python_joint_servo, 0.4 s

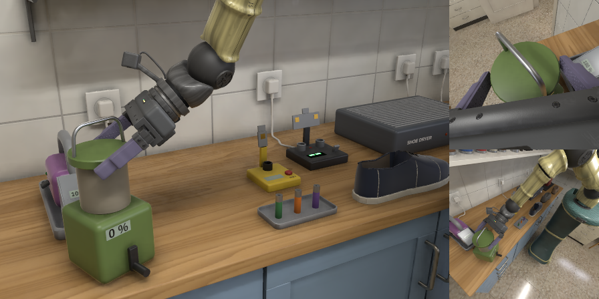R joints 28 61 -15 95 133 42 34, 652 -348 194, 81 -12 -58, -15 -99 0, 110. Torso joints 872. Camera 782 347 460, -42 -84 -36, -89 45 -1
arm.servo_j([0.489, 1.056, -0.260, 1.657, 2.314, 0.732, 0.601])
arm.gripper.move(0.110)
torso.move(0.872)

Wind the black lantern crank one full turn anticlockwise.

arm.servo_j([0.498, 0.991, -0.289, 1.845, 2.341, 0.800, 0.519])
